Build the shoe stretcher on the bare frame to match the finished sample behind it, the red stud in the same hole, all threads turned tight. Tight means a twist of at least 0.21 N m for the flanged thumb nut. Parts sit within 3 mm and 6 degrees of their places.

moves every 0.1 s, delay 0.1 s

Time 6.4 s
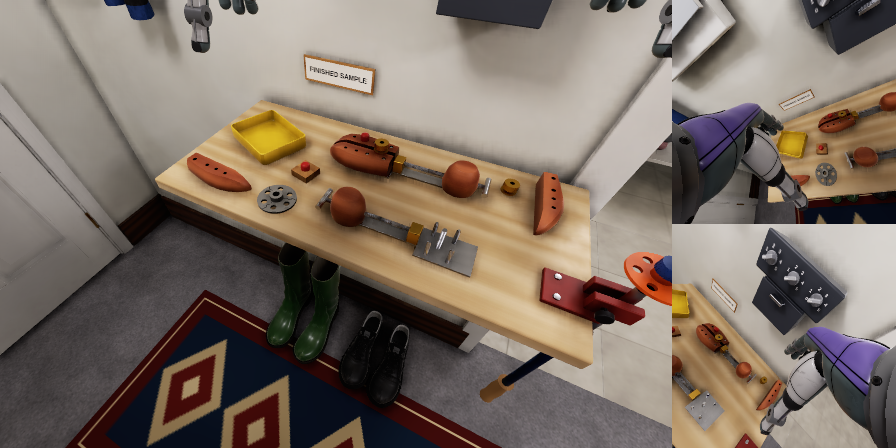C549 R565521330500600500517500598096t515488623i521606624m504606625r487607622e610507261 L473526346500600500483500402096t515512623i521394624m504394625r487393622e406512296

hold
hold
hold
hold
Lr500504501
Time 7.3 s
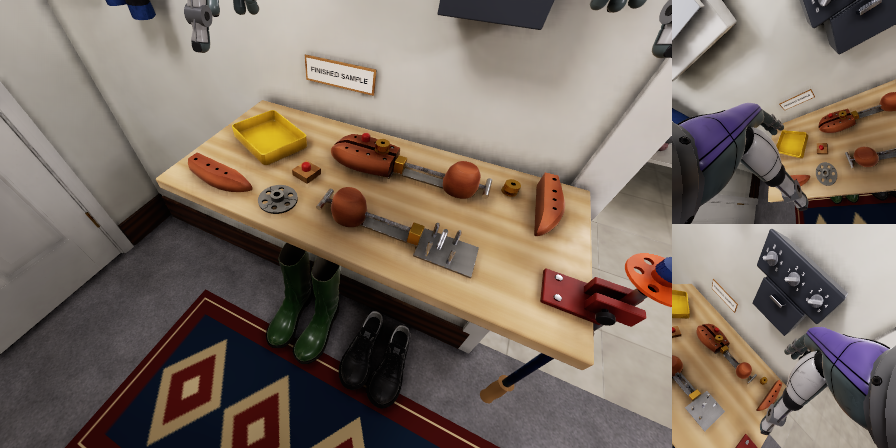C549 R565521330500600500518500598096t515488623i521606624m504606625r487607622e611507260 L473526346500600500483500402096t515512623i523395624m506394625r488450602e407512296

hold
hold
Lr500500495
Lr500499496
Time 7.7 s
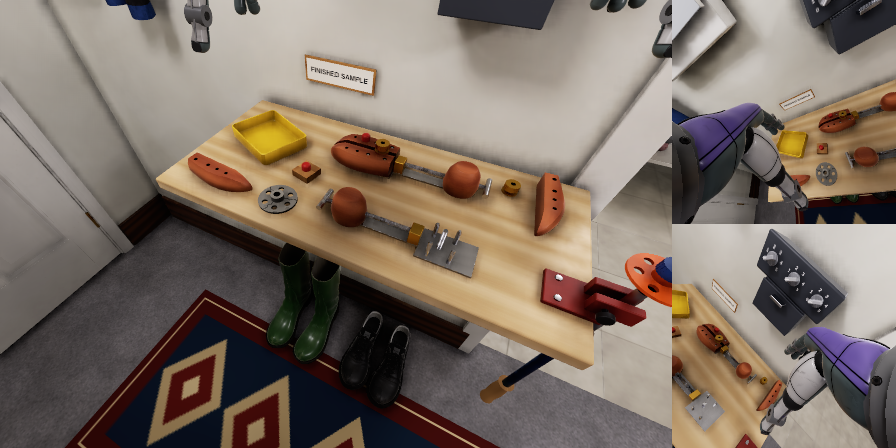C549 R565521330500600500518500598096t515488623i521606624m504606625r487607622e611507260 L473526346500600500483500402096t515512623i523394624m506394625r490460569e407512296

Rr500497501
Ri501500500m501500500r500476499
Ri502500500m502500500r501442481
Ri502500500r502441455
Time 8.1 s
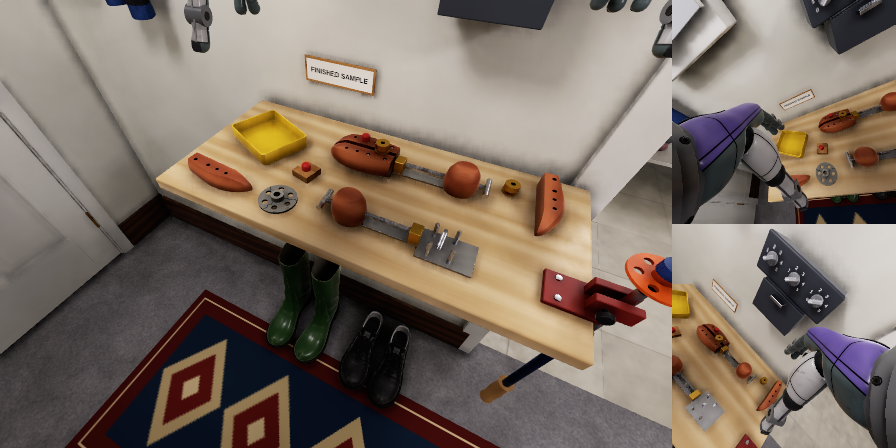C549 R565521330500600500518500598096t515488623i522605624m505606625r487576619e611507260 L473526346500600500483500402096t515512623i523394624m506394625r490459566e407512296

Rr503463450
hold
hold
Rr500500495
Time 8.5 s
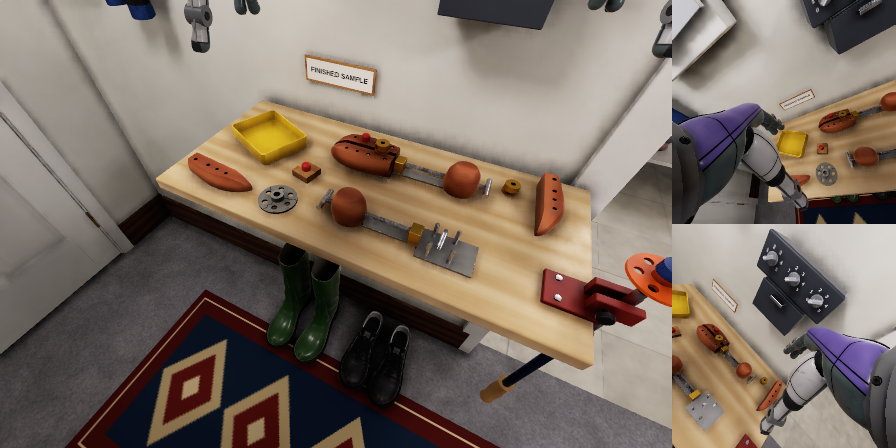C549 R565521330500600500518500598096t515488623i523606624m506606625r490539570e611507260 L473526346500600500483500402096t515512623i523394624m506394625r490459566e407512296

R501502500500502500500t500504501i500493501m500496500r500501496 L499503501t500496501i501507501m500504500
R505509501500507500500t500509501i500488501m500491500 L494511504501502500500t500491501i501513501m500509500
R510518502500514501500t500511501i501486501m500488500 L488522508502504500500t500489501i500514501m500512500
R514526504500522501500t500513500i501488500m500488500 L482533513503506499500t500487500i500512500m500512500
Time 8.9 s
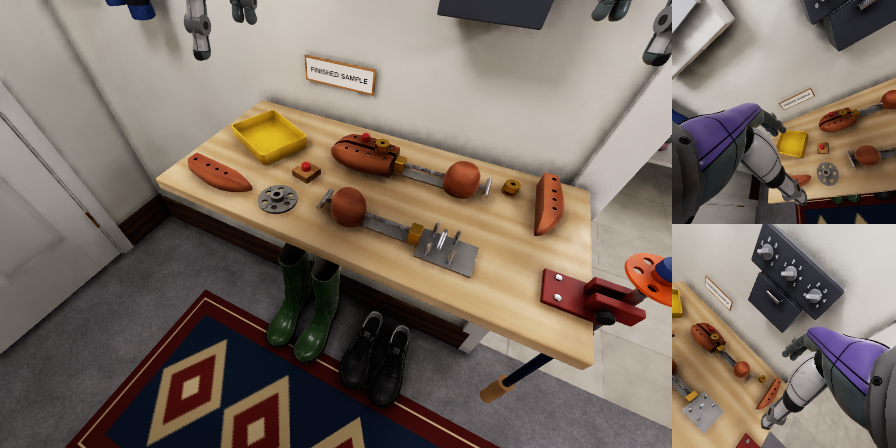C549 R567525330500600500528500596084t515496624i523593626m506598625r490540566e611509260 L470531348500600501480501402084t515504624i524407626m506402625r490459566e404516294

R518533505500528501500t500512500i500496500m500488500 L477541516504508498500t500488500i500504500m500512500
R521538505500531501500t500506500i500496500m500495500 L474547518505509498500t500494500i500504500m500505500
R522539505500532502500t500504500m500495500 L474548518505510498500t500496500m500505500
R522539505500533502500t500505500m500499500e498508506 L474548518505509498500t500494500i500503500m500501500e479517476
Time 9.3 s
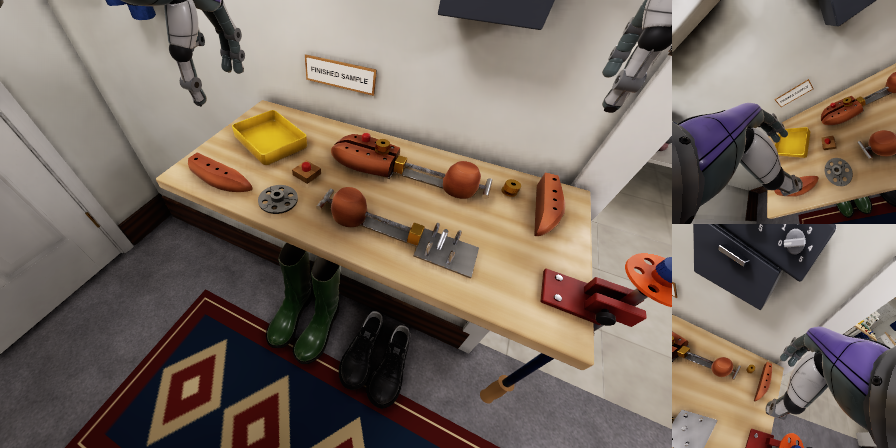C549 R576540333497600501566501575065t515507624i524587626m506588625r490540566e612514262 L461549355503600507467508406065t515493624i524414626m506412625r490459566e394527285

R522539505500533501500t500501500i500501500e496501506 L473549518505509498500t500499500i500499500
R521538505501532501500i500499500m501499500e495497506 L473548518505509498500i500500499m500501500
R522539504501533501500t500499500e494499508 L473549518505509498500t500502500i500501500
R523539504502533501500m500499500e494500508 L476547517504508498500i500501500
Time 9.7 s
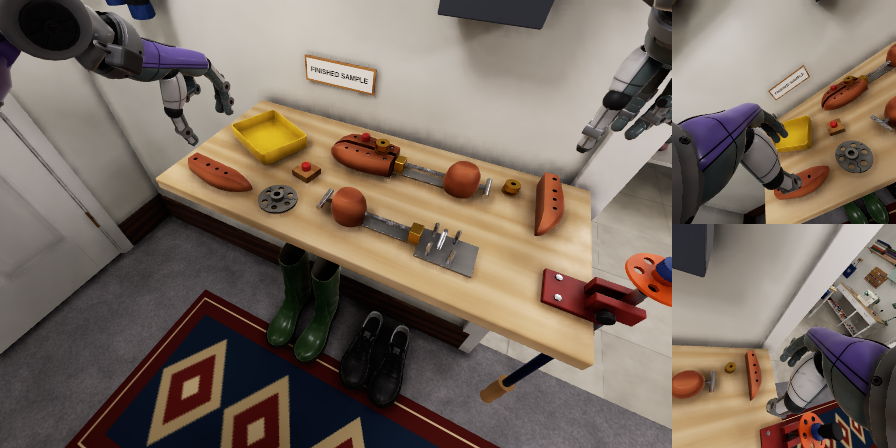C549 R585556335496600503594503535063t515508624i524586626m507586625r490540566e610514265 L449570363507599514455515412063t515492624i524414625m506414625r490459566e388532277

R523538503502533501500e492503511 L480542515504507498500
R523538504502533501500e492508512 L485538510503505498500
R520536506503531501500 L491528506
R515534511503527500500 L496516503501501499500
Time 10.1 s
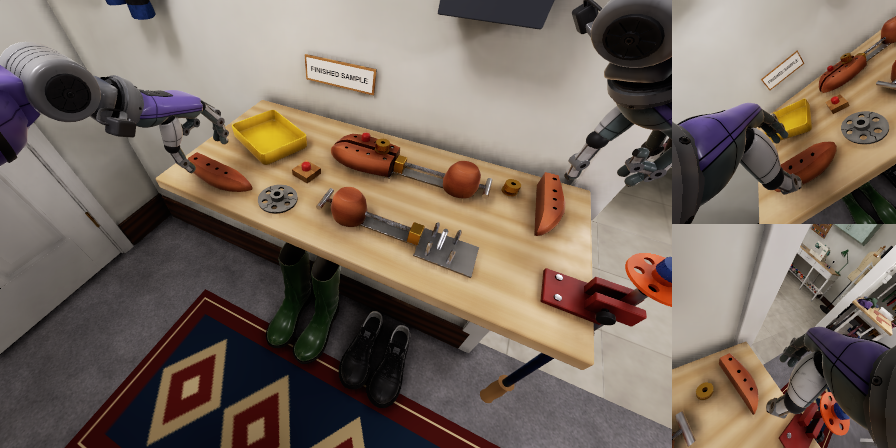C549 R595572337497600509599504489062t515508624i524585626m506586625r490540566e606518270 L443586368510598517449520416062t515492624i524415625m506414625r490459566e387536276

R509533516502521500500 L499507501
R502527520501516500500 L500501500500500500500
R498523521501511500500
R496519521501507500500
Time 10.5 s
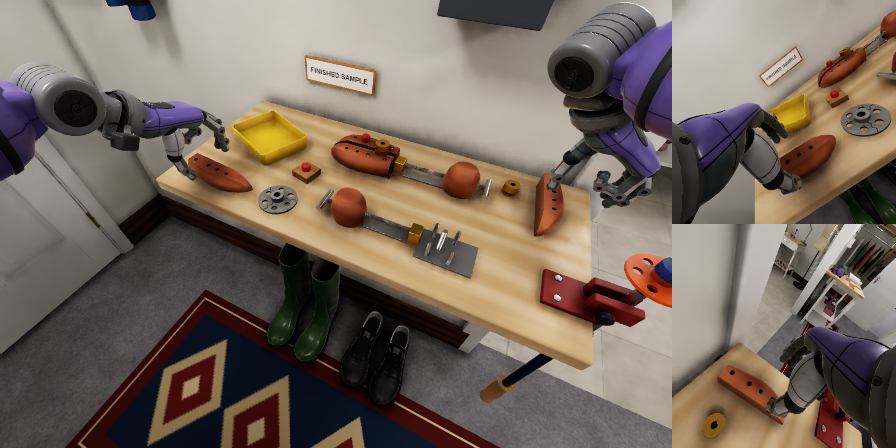C549 R596584345499599510593505464062t515508624i524585626m506586625r490540566e598525279 L443588368510598517449520416062t515492624i524415625m506414625r490459566e388537276

R496515518501505500500
R497508511501503500500
R498503504
hold
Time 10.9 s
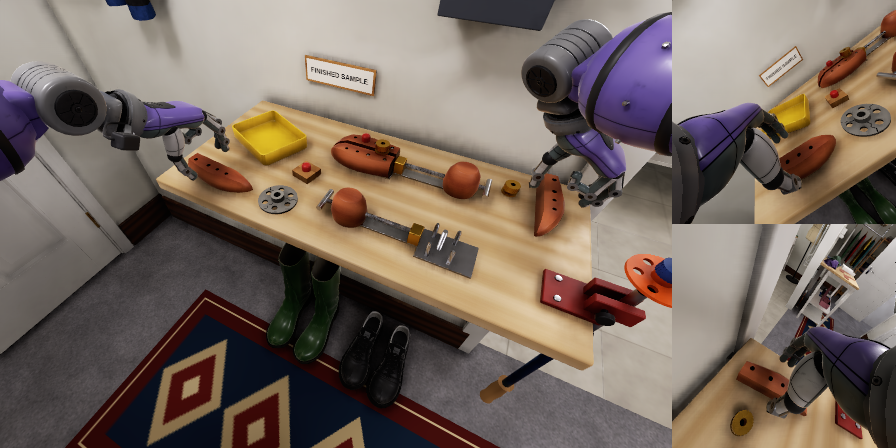C549 R595589350499599511591505460062t515508624i524585626m506586625r490540566e592528283 L443588368510598517449520416062t515492624i524415625m506414625r490459566e388537276

R500500500
hold
hold
R501504500t500504500i500497500m500496500
R502508501500500499500t500505500i500496500m500495500
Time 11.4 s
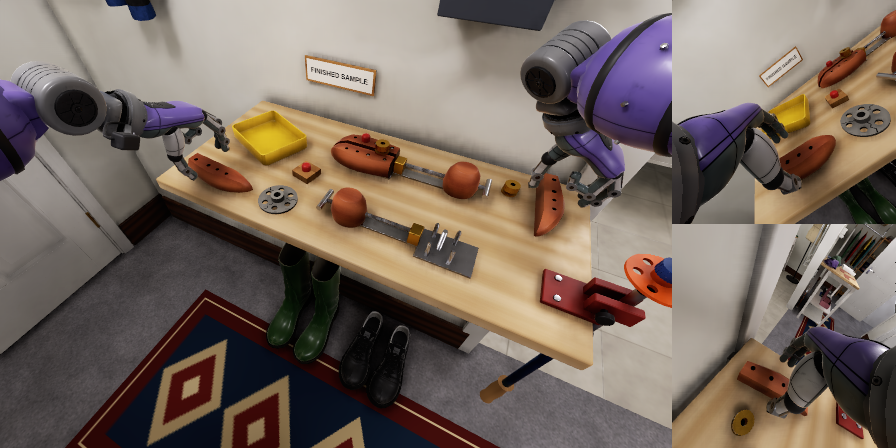C549 R595589350499599512591505460061t515509624i524585626m506585625r490540566e592528283 L443587368511598517449520416062t515492624i524415625m506414625r490459566e388537276

R502512501t500505500i500496500m500495500
R500512501t500504500i500495500m500495500
R500511500t500504500i500495500m500495500
R500507500t500504500i500495500m500495500
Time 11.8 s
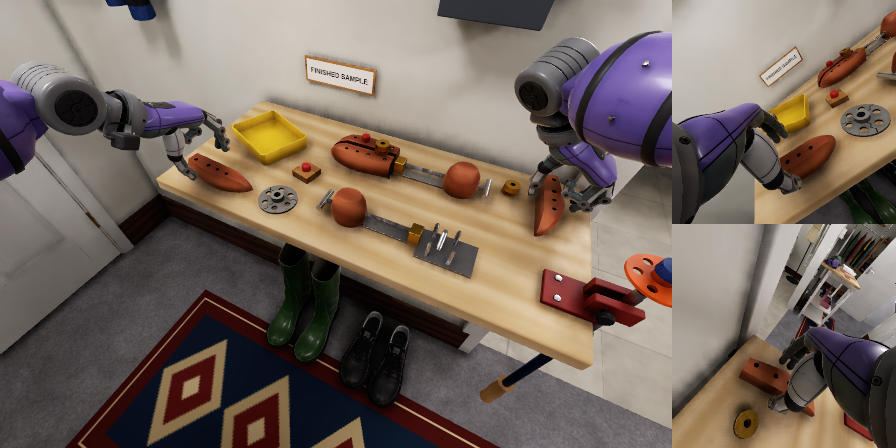C549 R596594350500599511591505460048t515515624i524578626m506578625r490540566e591530284 L443588368511598517449520416062t515492624i524415625m506414625r490459566e388537276

R501503500t500504500i500494500m500495500
R500501500t500504500i500494500m500495500
Rt500504500i500494500m500495500
R500500500t500504500i500494500m500495500
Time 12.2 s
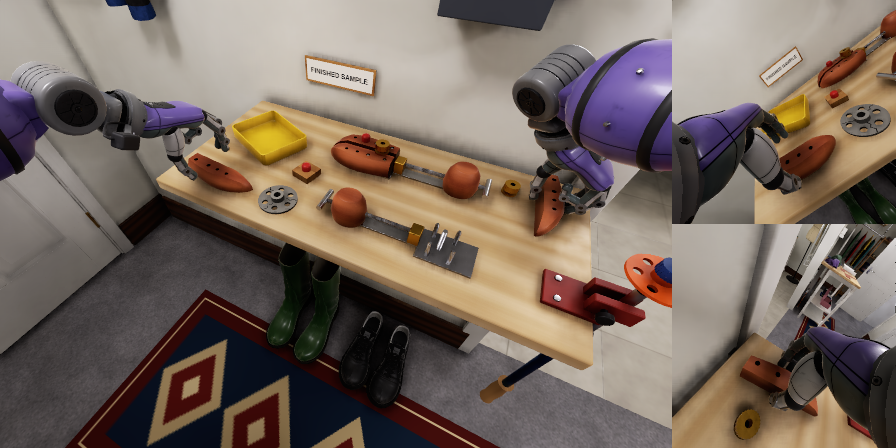C549 R596595350500599512591505460037t516519624i524571626m506572625r490540566e591531284 L443587368511598517449520416062t515492624i524415625m506414625r490459566e388537276

Rt499504500i500494500m500495500
Rt500501500i500498500m500499500
Rt500509498i499496498m500497498r500500499
Rt501518496i499493498m500493497r500500497
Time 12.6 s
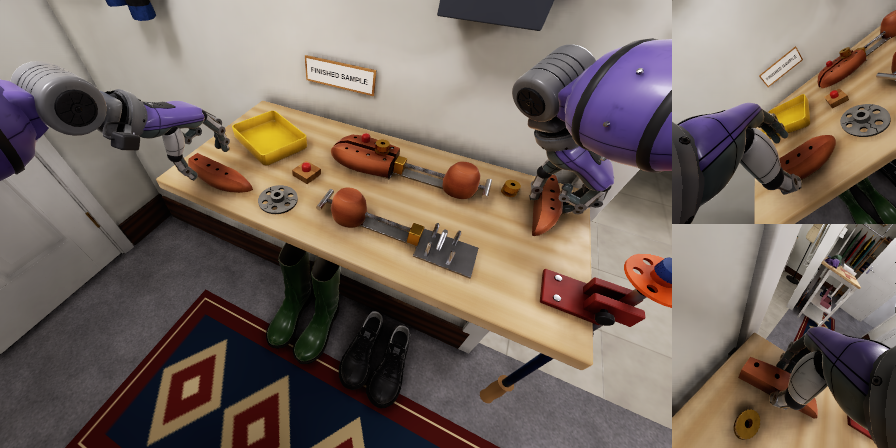C549 R596595350500599512591505460034t515520625i524569626m506570626r490540566e591531284 L443588368511598517449520416062t515492624i524415625m506414625r490459566e388537276

Rt502523494i499490497m500490496
Rt502521495r500500497
R500498500t502521495i498488497m500489497r500500497
R500495500
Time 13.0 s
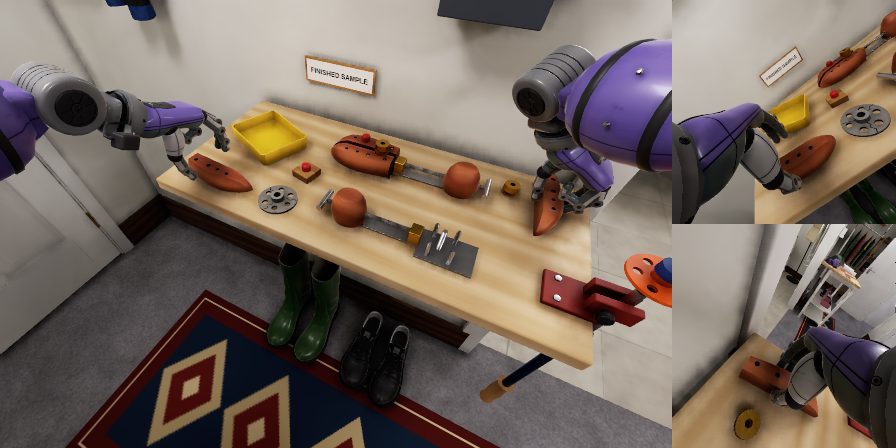C549 R596595350500599512591505460032t515522624i524568625m506570625r490540562e591531284 L443588368511598517449520416062t515492624i524415625m506414625r490459566e388537276

R498488497500499500500r500500497
R493481493500496500500
R483481483500490500500r500501497
R474486472500485500500
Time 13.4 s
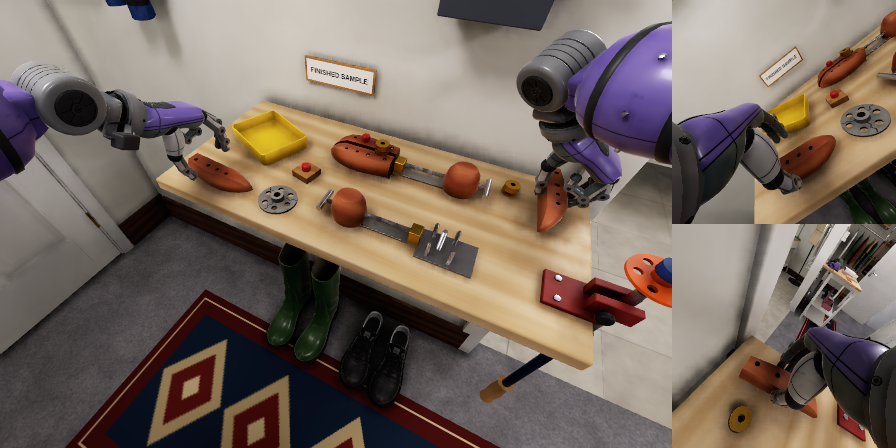C549 R592588347499599512594505466032t515522624i524568625m507569625r490541559e595527281 L443588368511598517449520416062t515492624i524415625m506414625r490459566e388537276

R468490464500481501500
R465493461499479501500r500501498
R464496461499478500500
R463496461499478500500e509486489
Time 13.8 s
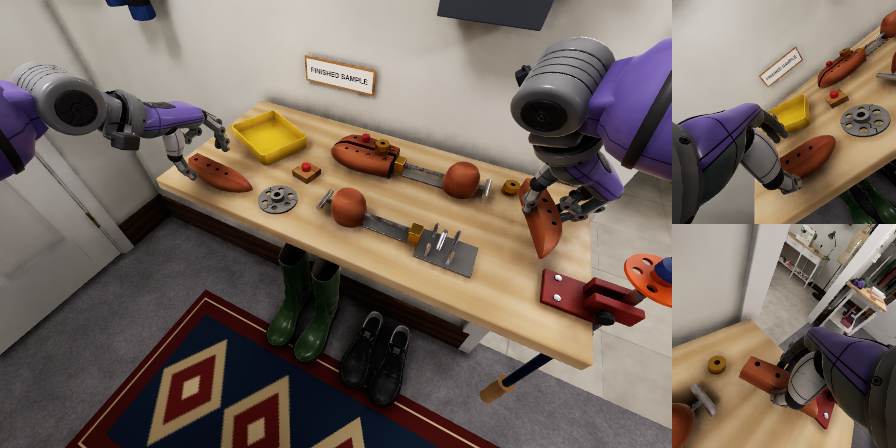C549 R578585331496599512600504496032t515522624i524568625m507569625r490542556e604524273 L443588368511598517449520416062t515492624i524415625m506414625r490459566e387537276

R463496461499477501500e506480492
R464495464499476501500
R466495474499472500500
R470493490499468500500
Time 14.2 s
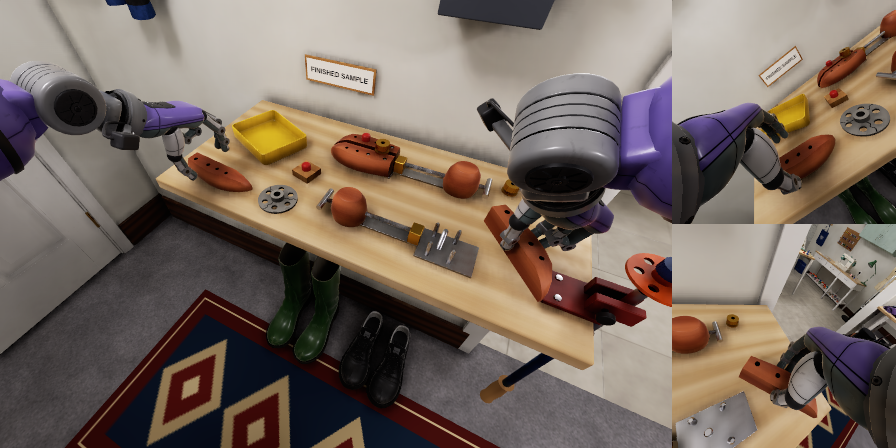C549 R563583316493599510595504532032t515522624i523568625m507569625r490542556e606517270 L443587368511598517449520416062t515492624i524415625m506414625r490459566e388537276

R477493507498465500500
R484493520499465501500
R488493526499466501500
R491495527500468500500
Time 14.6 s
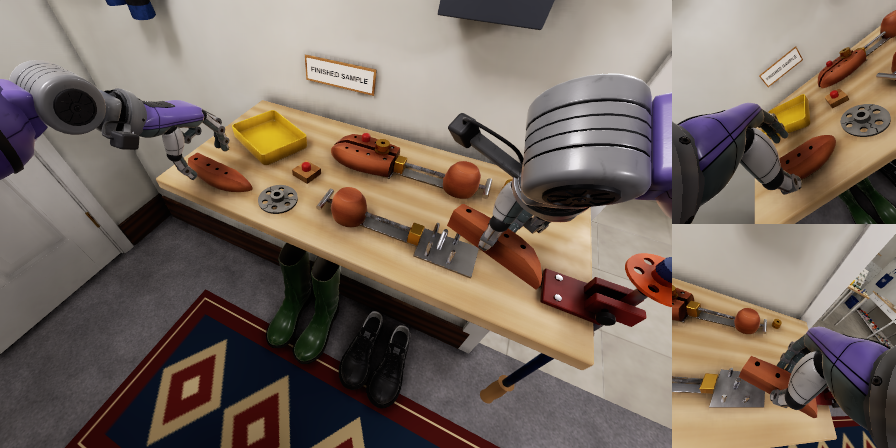C549 R554580322489599503567505574032t515522624i523568625m507569625r490542556e608516267 L443587368511598517449520416062t515492624i524415625m506414625r490459566e387537276

R493501522501475500500
R496507516501483501500
R498507508500491501500
R499505503
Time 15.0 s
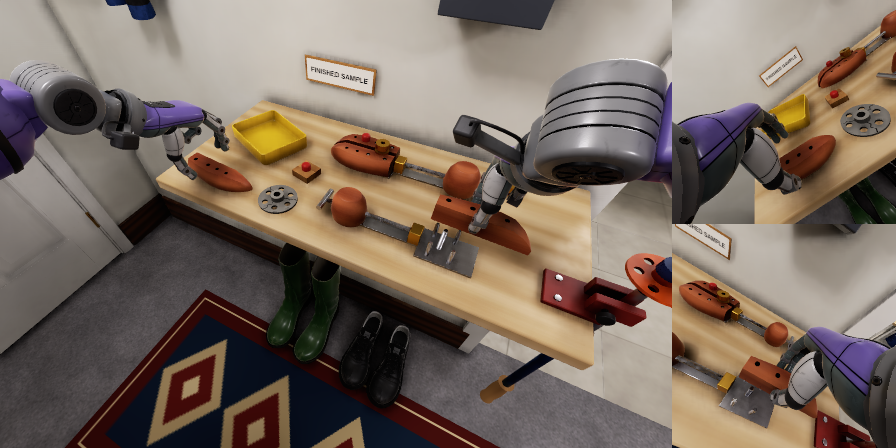C549 R552581329489599500545505589032t515522624i523568625m507569625r490542556e609518266 L443587368511598517449520416062t515492624i524415625m506414625r490459566e387537276

hold
hold
hold
R501501501501500499500
R501502501502500498500
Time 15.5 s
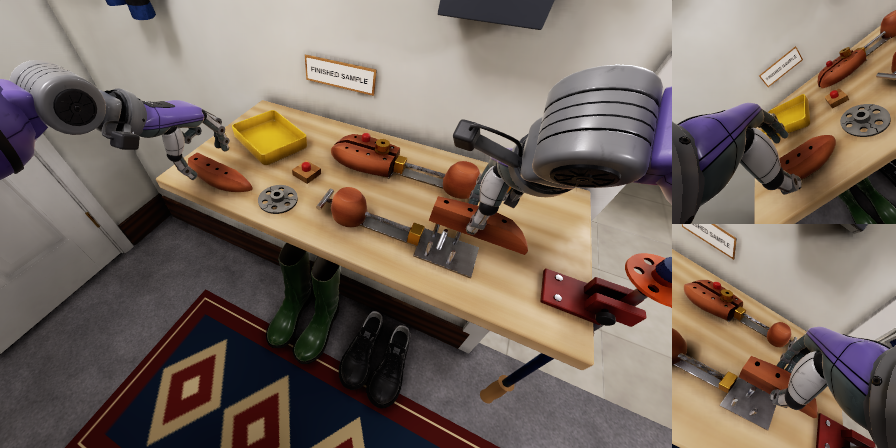C549 R552582329489599500544505590032t515522624i523568625m507569625r490542556e609518266 L443587368511598517449520416062t515492624i524415625m506414625r490459566e387537276

R500504501502500498500t503522494i499489497m499489496r500501500
R500506500
R500508500
R500509500
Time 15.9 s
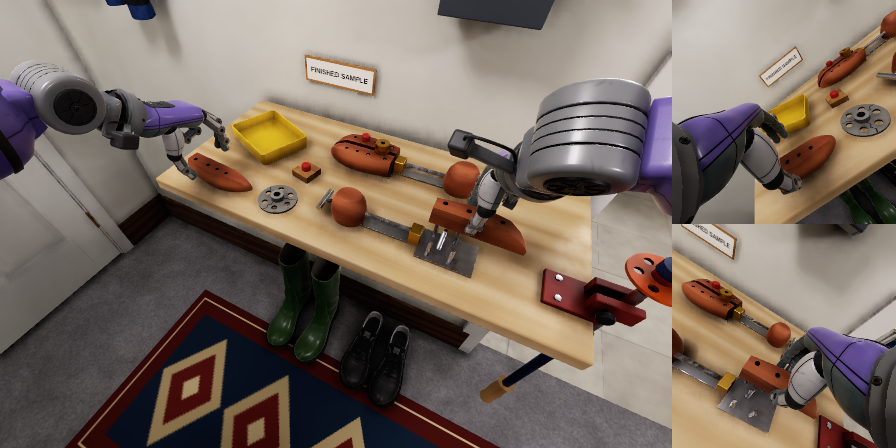C549 R552584329491600502544502590032t516522624i524568625m506569625r490543556e609520267 L443587368511598517449520416062t515492624i524415625m506414625r490459566e388537276

R500509500
R500509500
R500510500
R500512500
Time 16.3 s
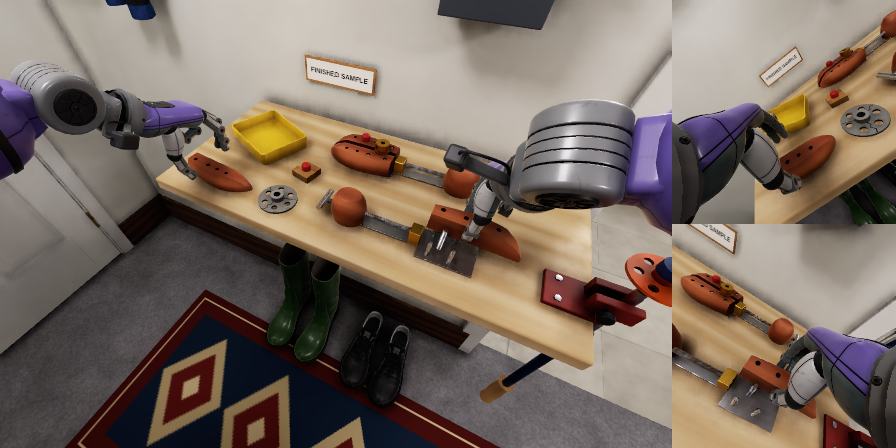C549 R552588329491600502544502590032t516522624i524568625m506569625r490543556e609522267 L443587368511598517449520416062t515492624i524415625m506414625r490459566e387537276

R500512500
R500512500
R500509500
R500506500
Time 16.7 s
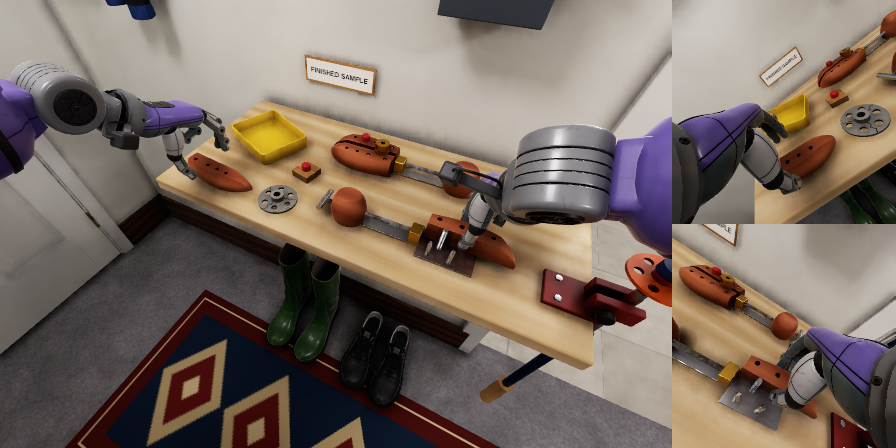C549 R552593329491600502544502590032t516522624i524568625m506569625r490543556e608524268 L443587368511598517449520416062t515492624i524415625m506414625r490459566e387537276

R500503501
hold
R500501500
hold
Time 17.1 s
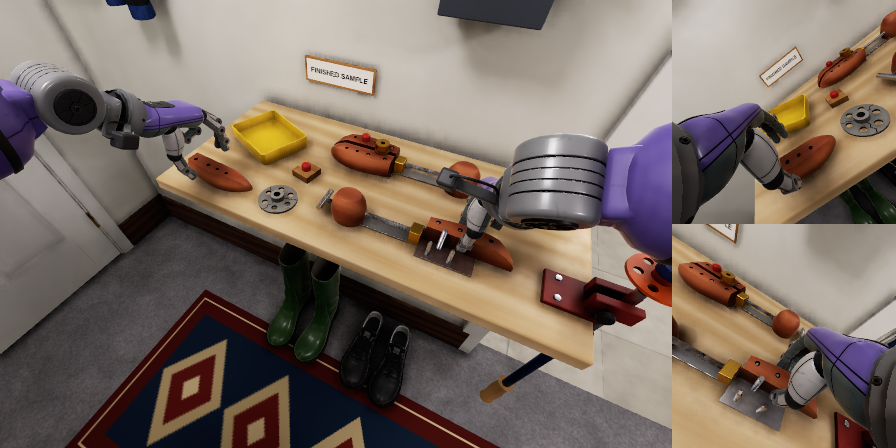C549 R552594330491600502544502590032t516522624i524568625m506569625r490543556e608525268 L443587368511598517449520416062t515492624i524415625m506414625r490459566e387537276

Rt501516496i499492498m500492497 L500501500t500497500i500503500m500503500
Rt500506499i500497499m500497499 L501504500t500495500i500505500m500505500
R500500500t500499500i500501500m500501500 L502509501t500495500i500505500
R500499500t500499500i500501500m500501500 L502512501t500495500i500505500m500505500
R500496500t500498500i500502500m500502500 L501513500t500496500i500505500m501505500
